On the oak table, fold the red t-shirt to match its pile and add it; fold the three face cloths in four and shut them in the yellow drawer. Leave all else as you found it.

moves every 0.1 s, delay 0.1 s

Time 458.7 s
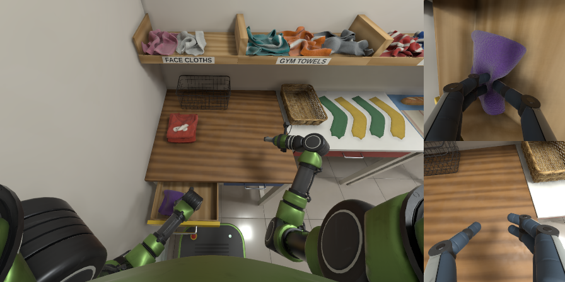C557 R582666366502577564600500497046t500468645i512531647m488531647e562652257 L458734299434575508575566504004t500504644i512485647m488483646e433650229 E500557

L504482500500501496500
L504482501500501494500
L503482500500500493500
L503482500499500493500
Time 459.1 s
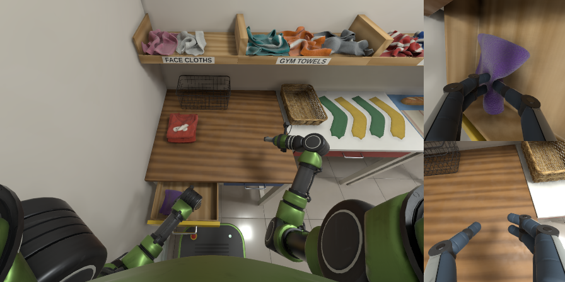C557 R582666366502577564600500497046t500468645i512531647m488531647e562652257 L459727299438578508579562503004t500505644i512485647m488483646e431649227 E500557

L503482500500500493500
L503484501500501494500
L502486500500501495500
L501489500500501496500
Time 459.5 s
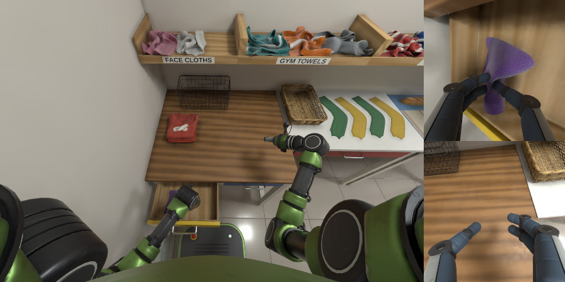C557 R582666366502577564600500497046t500468645i512531647m488531647e562652257 L461722299445583508583555502004t500505644i512485647m488483646e431648224 E500557

L501493500500500497500
hold
hold
hold
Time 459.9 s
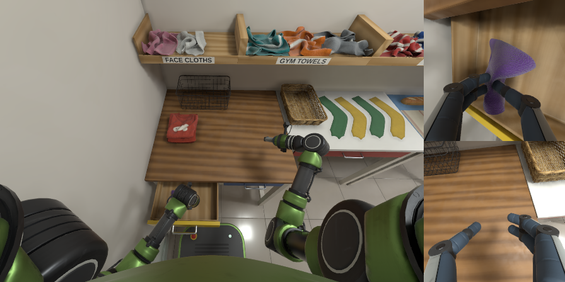C557 R582666366502577564600500497046t500468645i512531647m488531647e562652257 L461719300448585508585552502004t500505644i512485647m488483646e431648222 E500557

L502501499
L504503499
L507506499500500501500
L510508499500500502500
L512510499500500503500
